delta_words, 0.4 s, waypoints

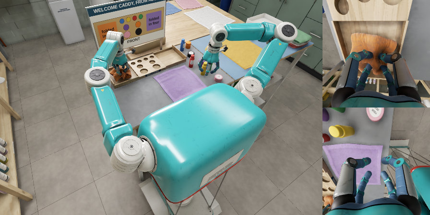R 261 625 767, -1 100 0, -25 0 -97, 36, tips 0 -25 123, 25 0 123, 0 25 123, -25 0 123. L -213 691 832, -1 100 10, 97 3 -22, 19, tips 0 14 123, 19 0 123, 0 -18 122, -21 0 123. Base. Camera 747, 2 78 63, 100 -2 0

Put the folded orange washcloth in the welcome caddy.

R right 0 close 1t500500500i500500500m500500500r500500500 L right 1 down 13 away 8 tipaway 0 close 15t500490495i485500492m500515492r517500493 B500500500
